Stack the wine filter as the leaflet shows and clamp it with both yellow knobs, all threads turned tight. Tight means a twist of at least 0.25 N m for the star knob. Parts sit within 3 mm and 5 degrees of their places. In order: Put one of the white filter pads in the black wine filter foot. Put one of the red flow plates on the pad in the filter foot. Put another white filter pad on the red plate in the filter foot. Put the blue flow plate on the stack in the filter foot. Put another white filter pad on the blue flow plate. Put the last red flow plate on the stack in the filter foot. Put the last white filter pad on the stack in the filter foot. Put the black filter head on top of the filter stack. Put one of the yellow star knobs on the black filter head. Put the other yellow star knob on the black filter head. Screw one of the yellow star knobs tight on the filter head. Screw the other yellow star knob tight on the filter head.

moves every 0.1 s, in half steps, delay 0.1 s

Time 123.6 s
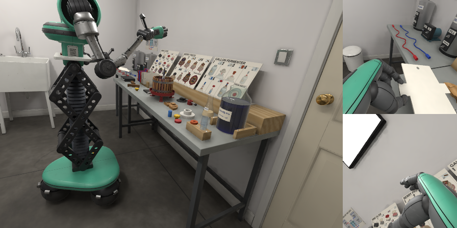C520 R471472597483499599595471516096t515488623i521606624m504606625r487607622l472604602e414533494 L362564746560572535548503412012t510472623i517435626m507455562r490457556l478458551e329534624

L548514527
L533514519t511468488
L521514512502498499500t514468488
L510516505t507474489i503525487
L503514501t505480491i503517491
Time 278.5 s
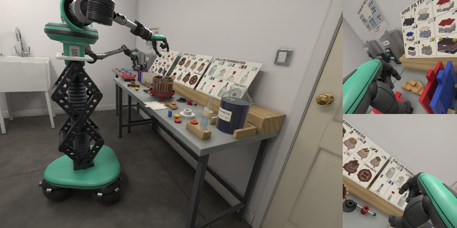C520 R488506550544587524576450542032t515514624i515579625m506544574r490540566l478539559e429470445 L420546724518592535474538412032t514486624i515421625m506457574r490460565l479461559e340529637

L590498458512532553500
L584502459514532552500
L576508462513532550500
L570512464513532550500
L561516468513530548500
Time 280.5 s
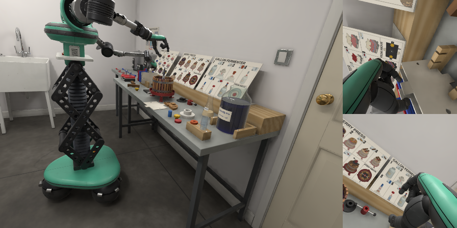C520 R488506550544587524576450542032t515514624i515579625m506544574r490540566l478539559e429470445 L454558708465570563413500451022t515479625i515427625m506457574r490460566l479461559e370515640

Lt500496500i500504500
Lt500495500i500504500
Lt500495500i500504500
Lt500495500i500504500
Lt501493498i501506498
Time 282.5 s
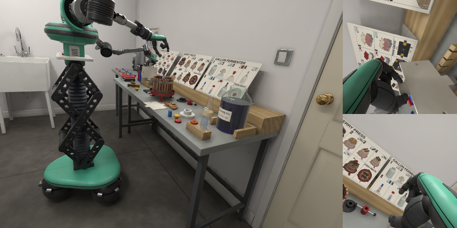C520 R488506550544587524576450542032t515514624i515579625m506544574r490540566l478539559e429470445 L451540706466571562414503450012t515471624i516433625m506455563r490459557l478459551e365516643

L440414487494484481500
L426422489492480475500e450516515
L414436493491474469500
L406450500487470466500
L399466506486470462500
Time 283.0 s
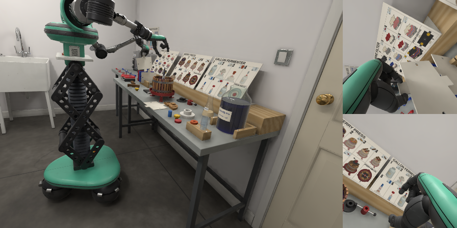C520 R488506550544587524576450542032t515514624i515579625m506544574r490540566l478539559e429470445 L431521704476583550428519434012t515471624i516433625m506455563r490458556l478458551e351521645

L397480511488468462500
L396496517488468462500
L396510522488468462500
L395522526488468462500
L398530529488468462500
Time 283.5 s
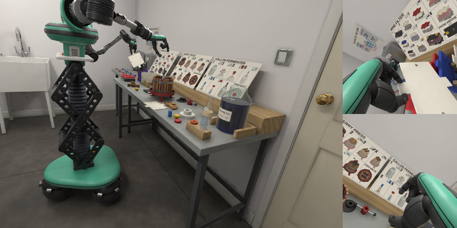C520 R488506550544587524576450542032t515514624i515579625m506544574r490540566l478539559e429470445 L404521708497593536459531415012t515471624i516433625m506455563r490458556l478458551e333530637

L401538533488468462500
L406544533488468462500
L408548535488468462500
L411552536490468461500
L413558537490468461500e476512451
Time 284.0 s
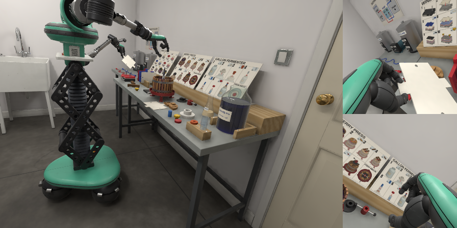C520 R488506550544587524576450542032t515514624i515579625m506544574r490540566l478539559e429470445 L380533717522593528497529404012t515471624i516433625m506455563r490458556l478458551e323537621

L418560538488470462500e462502466
L420562539488470462500e454496479
L423564543490468461500e462496485
L429566543491470463500e488502487
L437562540491472465500e492500494
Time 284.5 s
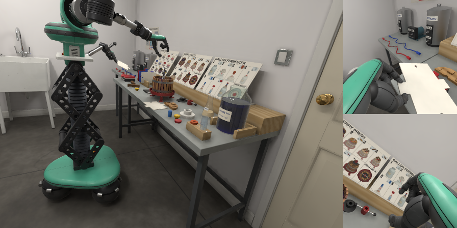C520 R488506550544587524576450542032t515514624i515579625m506544574r490540566l478539559e429470445 L360550728547584528532514406012t515471624i516433625m506455563r490458556l478458551e315537615

L450554536491476469500e487496504
L461544531492480475500e494496508
L474530523497486482500t506469487r500499500
L482520516498490488500
L492510507
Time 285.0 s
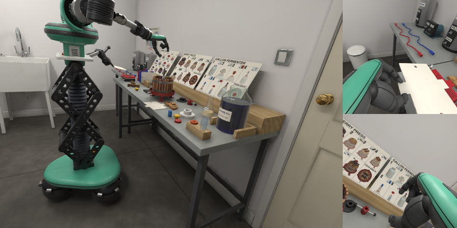C520 R488506550544587524576450542032t515514624i515579625m506544574r490540566l478539559e429470445 L351561736559574532548500412012t516471624i516433625m506455563r490457556l478458551e314536616

hold
hold
L512500511t502469487
L526502523503500501500
L542504535504500501500
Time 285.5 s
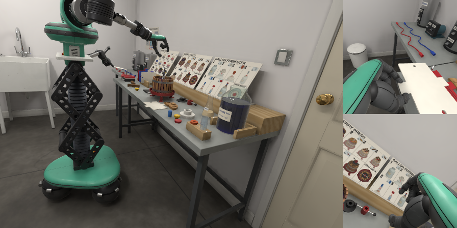C520 R488506549544587524576450542032t515514624i515579625m506544574r490540566l478539559e429470445 L353561738559574533549500413012t516471624i516433625m506455563r490457556l478458551e316536619

L554508540504500501500
L558508539
L554510533502500499500
L548512527
L540512521
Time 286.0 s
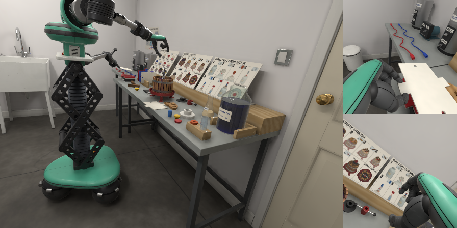C520 R488506550544587524576450542032t515514624i515579625m506544574r490540566l478539559e429470445 L367564748559573534548502412012t516471624i516433625m506455563r490457556l478458551e327534628

L528510515
L516508510
hold
hold
hold
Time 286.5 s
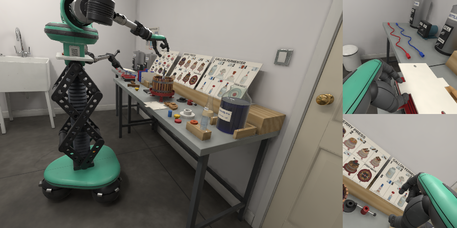C520 R488506550544587524576450542032t515514624i515579625m506544574r490540566l478539559e429470445 L371566750559573534548502412012t516471624i516433625m506455563r490457556l478458551e331533630

L500504500
L500506500
L502508499497498499500
L500510500
L500510500
L497510499
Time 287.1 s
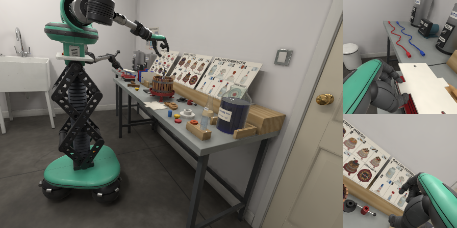C520 R488506550544587524576450542032t515514624i515579625m506544574r490540566l478539559e429470445 L371568750559573534549501413012t516471624i516433625m506455563r490457556l478458551e331533630

L497512499
L497516499
L499514498
L500510500
hold
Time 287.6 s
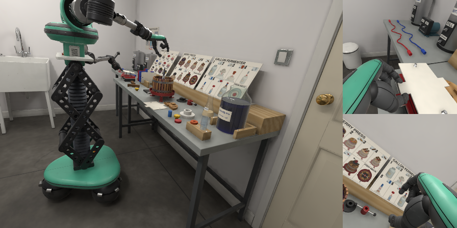C520 R488506550544587524576450542032t515514624i515579625m506544574r490540566l478539559e429470445 L371572750559573534549501413012t516471624i516433625m506455563r490457556l478458551e331533630

hold
Lt502469487
hold
L500500500
L499510498501500497500
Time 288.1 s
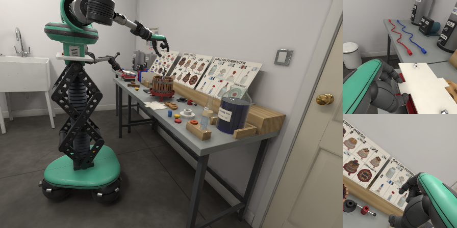C520 R488506550544587524576450542032t515514624i515579625m506544574r490540566l478539559e429470445 L371572750559573534549501413012t515471624i516433625m506455563r490457556l478458551e332533630

L497520499505500494500
L497534499506500492500
L498544501505500490500
L498546501505500490500
L497538499504500492500
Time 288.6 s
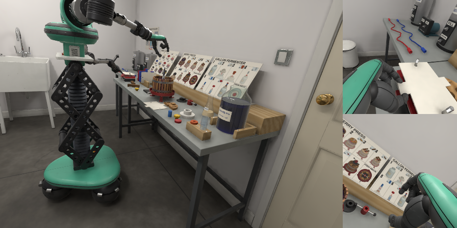C520 R488506550544587524576450542032t515514624i515579625m506544574r490540566l478539559e429470445 L371580750564568536549501413012t515471624i516432625m506455563r490457556l478458551e331533630

L499526498
L500514500501500497500
L500506500
hold
hold
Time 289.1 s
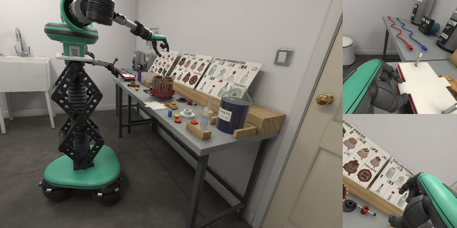C520 R488506549544587524576450542032t515514624i515579625m506544574r490540566l478539559e429470445 L371585749566565538549501413012t515471624i516433625m506455563r490457556l478458551e330533631

hold
Lt502477492i504525491
L500502500501500502500t500492498i501509498
Lt500501500i499500500
L503498501t499501500i499499500
L504488499501502502500t499501500i499498500
